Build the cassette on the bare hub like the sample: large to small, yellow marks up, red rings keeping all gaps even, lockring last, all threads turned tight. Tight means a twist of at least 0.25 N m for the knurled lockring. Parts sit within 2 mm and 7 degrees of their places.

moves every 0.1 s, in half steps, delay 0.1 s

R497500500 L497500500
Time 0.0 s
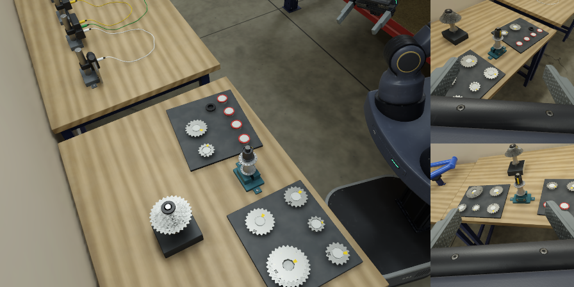C551 R591678498435535433434516573110e704660514 L614678391416537539543502590110e730660409

B502497502
B508488508
B517477517
B525467524
L493500504 B531458530
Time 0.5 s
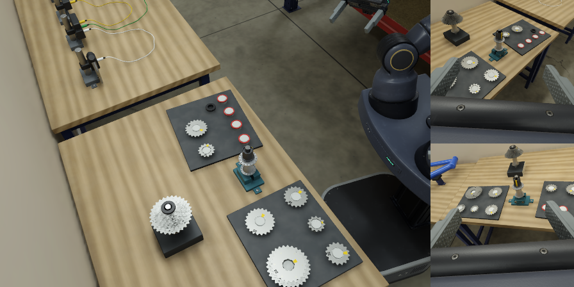C551 R581678502438535430430516570110e692660523 L609678395414537535538502592110e723659418

B534454532
B535452534
B535453534
B531457531
B527464526
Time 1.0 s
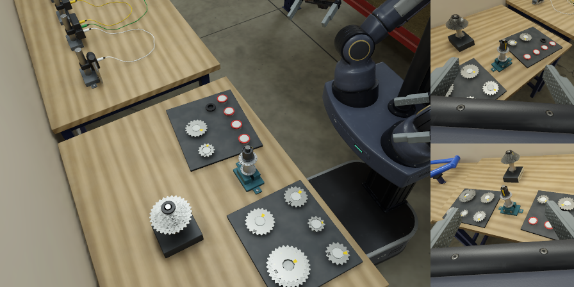C551 R551678510447535423422516561110e659660544 L591678408410537524527502596110e703660445

B519474519
B511484511
R507498496
hold
hold
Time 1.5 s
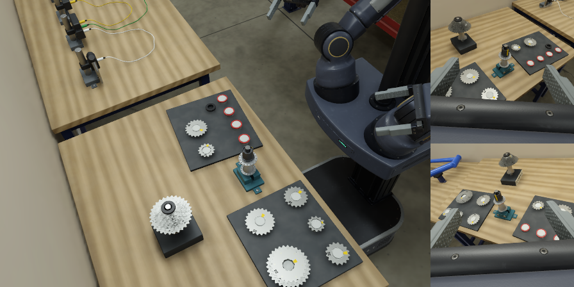C551 R542678512450535421420516558110e649660550 L586678411410537520523502597110e696660452

hold
hold
R490510490497494492493 L487518488490500496495
R484522479494490480481 L478538474479500491488
R477532469492486473500 L468554467471500487500
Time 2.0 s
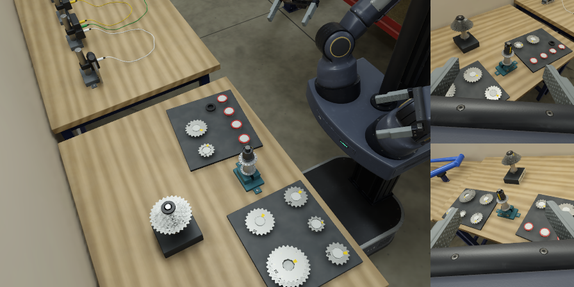C551 R540680510456537418419523554110e644656553 L584682408411542517523509597110e694657450

R475534465494484469470 L465562461468500484481
R474538464493484466500 L462566459467502480500
R472540460493486466479 L462566456467504480492
R471542458493486466500 L462568456468504478500
R471544458495486465490 L463568454470504477493
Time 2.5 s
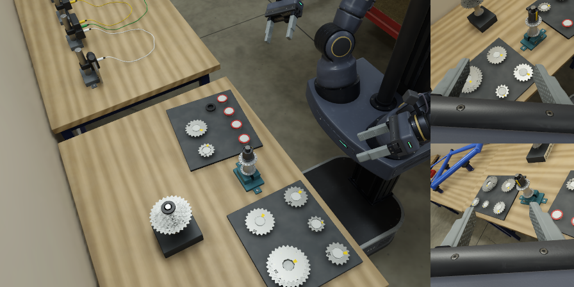C551 R533691499481541411424551540069e618641559 L574699397420560504530533589083e683645438

R468546456495488465500 L462568456471506478500
R468546453495490465491 L462570456473510477492
R468548453495492465500 L462572456474510472500
R468550450495492465492 L462574453474512472497
R465550447492494465500 L462572453478514474500
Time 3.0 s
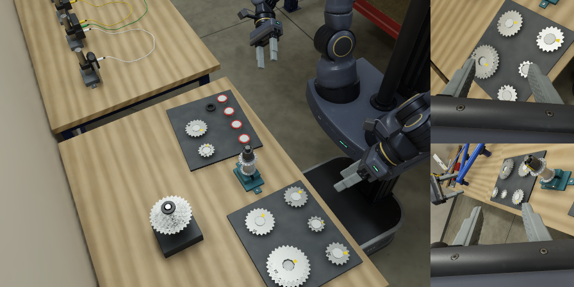C551 R524704486504539408442576530042e581632554 L563719385436577493548546575065e659634421

R465550447492496465495 L461572452479514472500
R465552447491498466500 L461574452484514471500
R466552446488498466496 L461576452485516469500
R466552446485500466500 L462576450486518471500
R466550449485502466500 L462576450489520471500
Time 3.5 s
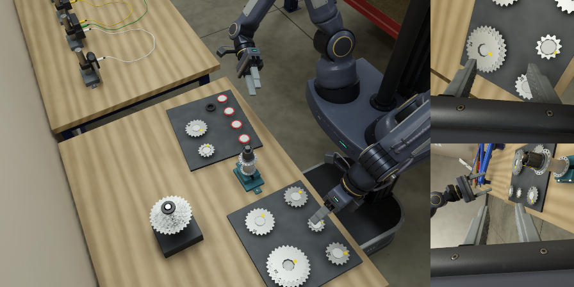C551 R514719471517525405470594519033e546639541 L552740371458590489570540559065e630635401

R467550447482504467500 L461578452492522470500
R469546451481506471500 L462574453495520470500
R473540455481506476500 L468568458497518475500
R478532465484504482500 L477560469500514483500
R487522476488502486500 L488544483500508492500
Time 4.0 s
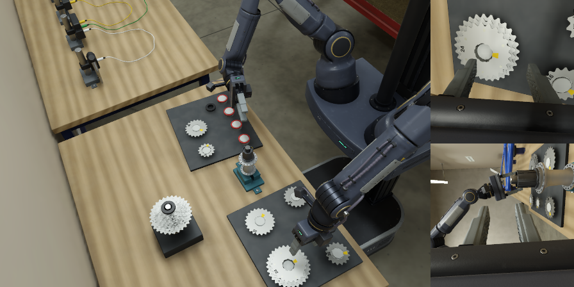C551 R506731458518504402496600503033e522657532 L542761359480598491588522543065e605648388

R494512486493502490500 L497528494500504497500
R498504496 L501512499
R500500500
hold
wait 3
R504498501 L503496503
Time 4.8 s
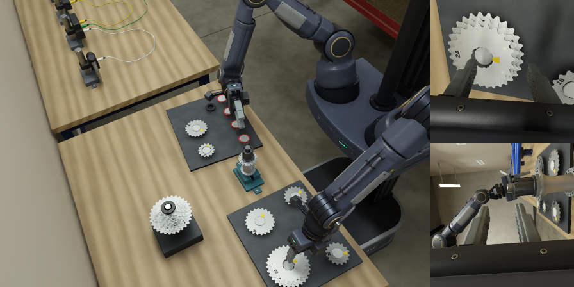C551 R504733456517500401500600500033e519660531 L541765358481598491589521542065e602650387

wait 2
R501498501
hold
L503500500
L503512500
L503524497499498499500
L503530497
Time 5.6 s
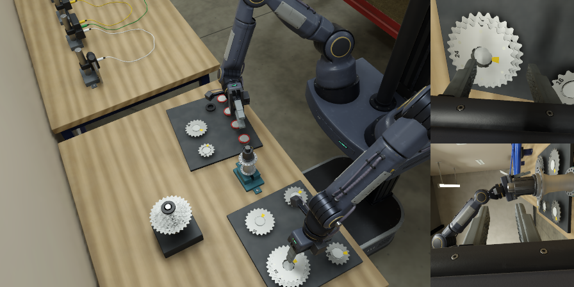C551 R505732456517500401500600500033e520660531 L542766358481598491588521542065e600651386

L501528499500500500500
L501524499
L500518500
hold
L501502501
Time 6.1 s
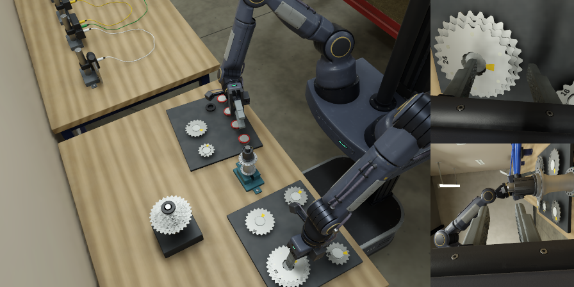C551 R505732456517500401500600500033e520660531 L542773358482598491588520542065e597654384

hold
L503498503500500500460
L501498501500500500460
L501498501500500500460
hold
L501498501500500500460
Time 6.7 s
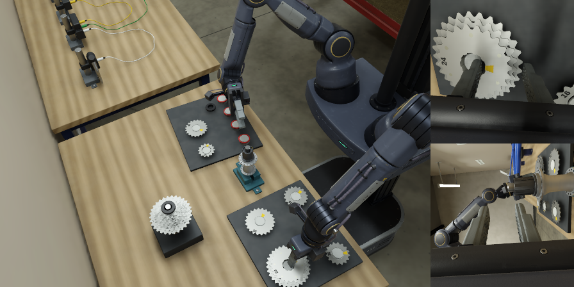C551 R505732456517500401500600500033e520660531 L542773358482598491588520542049e597654384

L501498501500500500490
L501496501500500500490
L501490501500500500490
L501476501
L499460501
L493444516
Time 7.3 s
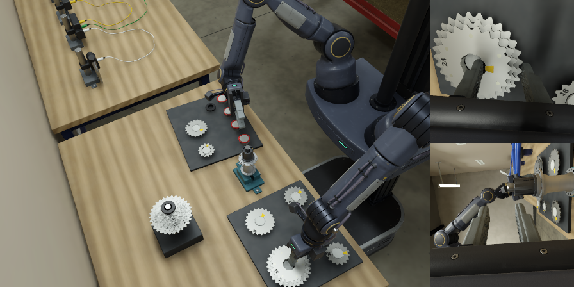C551 R505732456517500401500600500033e520660531 L542770358482598491588520542049e599652386

L483432541
L475428561
L471432569
L469432573
L469434573
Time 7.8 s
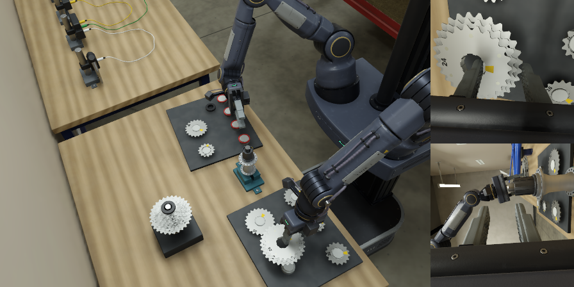C551 R505732456517500401500600500033e520660531 L536753371482598491588520542049e603642397

L468432574
L469434573
L471438577
L470446581
L473458587
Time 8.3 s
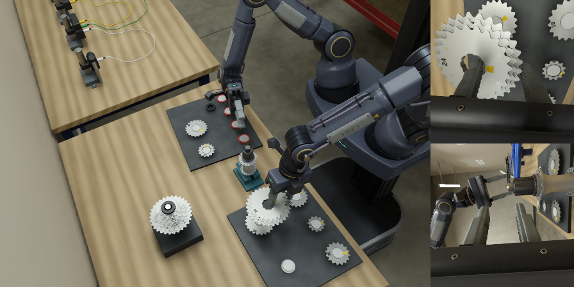C551 R505732456517500401500600500033e520660531 L527736392482598491588520542049e604637407

L474468597
L479482598e482498527
L480492600
L481498598
L483498597
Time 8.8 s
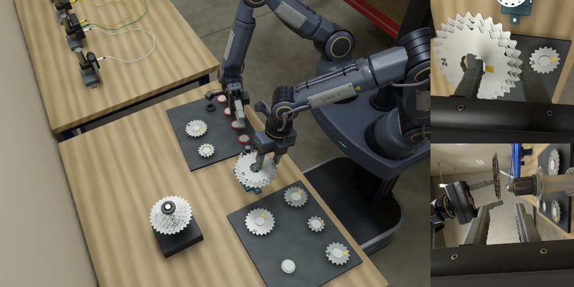C551 R505732456517500401500600500033e520660531 L520730418483598491588520542049e599636417

L484500590
L488506574
L493512548
L498516520
L502512504
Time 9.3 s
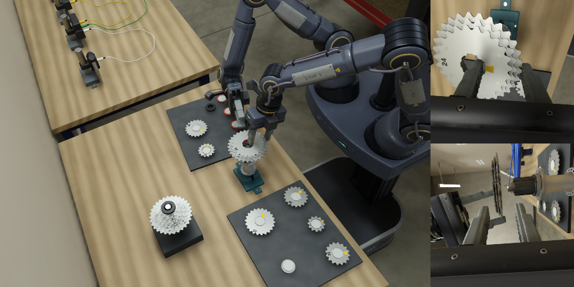C551 R504732456517500401500600500033e520660531 L516733438482598491588520542049e593637425

L503504500
L503500500500500503500
hold
hold
R505500480
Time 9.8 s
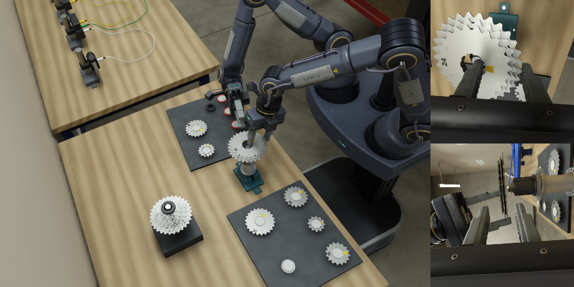C551 R505732456517500401500600500033e520660531 L516734438482598491588521542049e593638425

R508502463
R509502456
R507500460
R508498469 L503496500
R508498472
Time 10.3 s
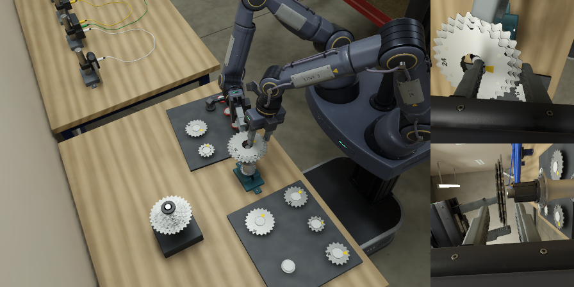C551 R506733447517500401500600500033e519661526 L516734438482598491588521542049e593637425

R506498476
R505500483
hold
R503498497
R503498500500500500467
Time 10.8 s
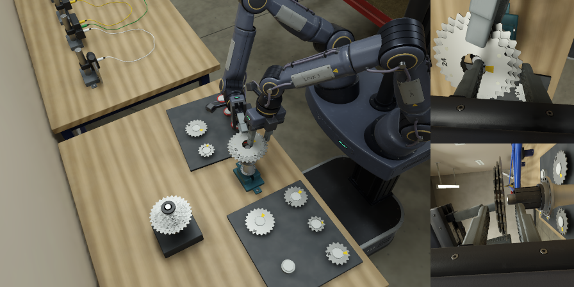C551 R506733443517500401500600500033e518662524 L516734438482598491588521542049e593637425

hold
R503498500
hold
hold
hold
hold
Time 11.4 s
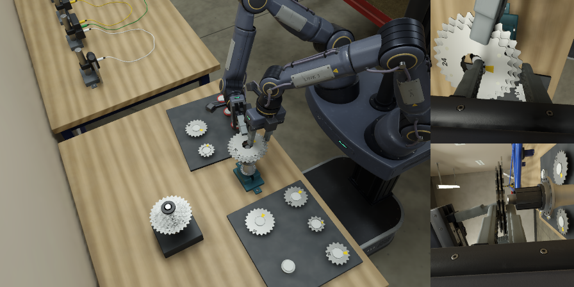C551 R506733443517500401501600500010e518662524 L516734438481598491588521542049e593637425

hold
hold
hold
R504500498
hold
hold
L501496499500500500515
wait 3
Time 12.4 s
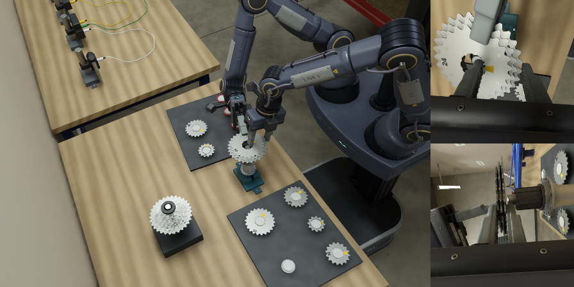C551 R507733442517500401501600500010e518662524 L516734437482598491588520542053e593638424

L503498500
hold
L503496500
L503476500500498503500
L503456500503494506500
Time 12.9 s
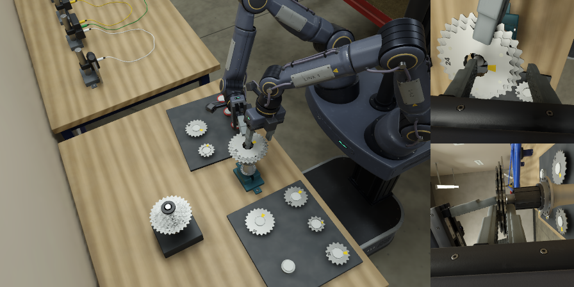C551 R507733442517501401500600501010e518662524 L516732438481598491588521543064e594637424

L500456497506486511500
L494472494508478518500
L490486493512474519500
L490490493515474519500
L491492495516474518500
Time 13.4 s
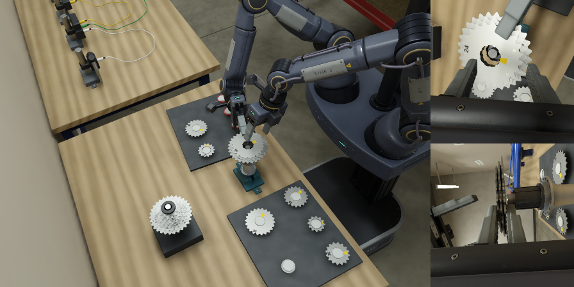C551 R507733442517500401500600500010e518662524 L514725436468595495574528561064e601634423

L493492496519476518500
L491494495523478516500
L493496493524478515500
L491494495526478513500
L491494495527480512500
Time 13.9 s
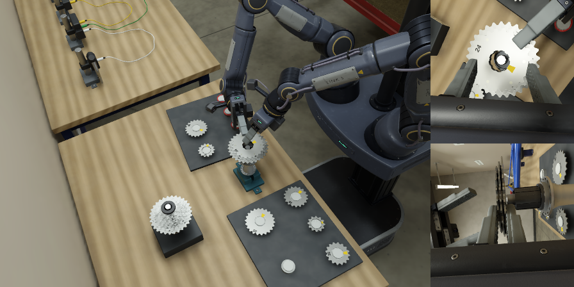C551 R507733442517500401500600500010e518662524 L511724435455589506554522581064e605633420

L493494493527484509500
L494496494528484508500
L496496496526486505500
L497496497520490502500
L497496500516494501500
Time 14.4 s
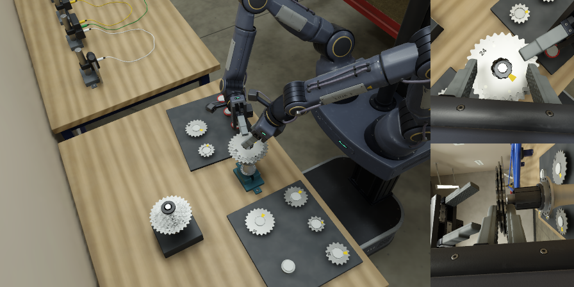C551 R507733442517500401500600501010e518662524 L509723434448583520541504591064e607635413

L499496501510496501500
L500498500
hold
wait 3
L504500498
hold
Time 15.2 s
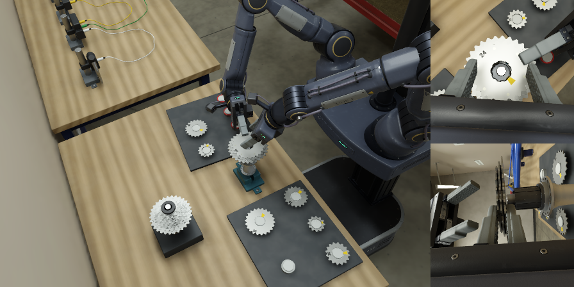C551 R507733442517500401500600500010e518662524 L508723434447582522539500592064e607635411

hold
hold
R501500501499500499500
R499504501500502494500
R499506501501502493500
R501508501500502494500
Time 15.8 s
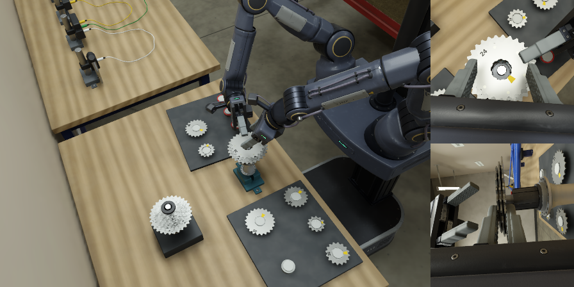C551 R506734443516501401504600501010e518662524 L508723433447582522539500592064e607635411

R501508501
R503506500
R503504500
R503502500
R503502500
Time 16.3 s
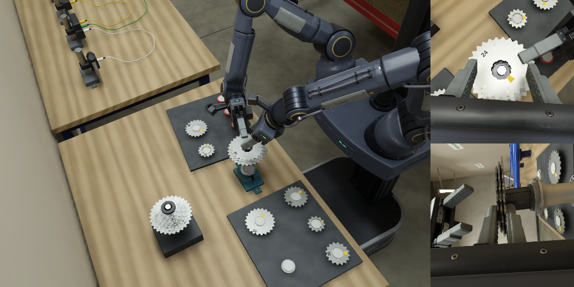C551 R506737443516500401505600501010e517664524 L508723433447582522539500592064e607635411

hold
R504502501497500503500
R503502500499500507500
R503504500499500507500
R503504500497500506500e495506490
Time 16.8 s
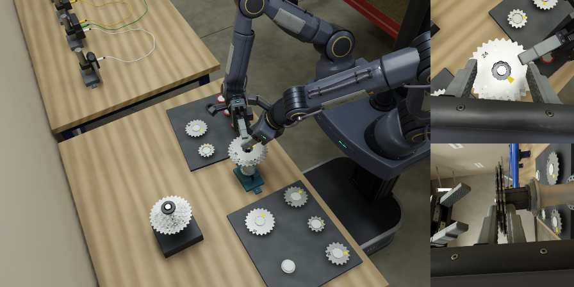C551 R507738443516501401501600501010e516665524 L508723433447582522539500592064e607635411

R501506501
R503508500
R503510500
R503510500
R501508501
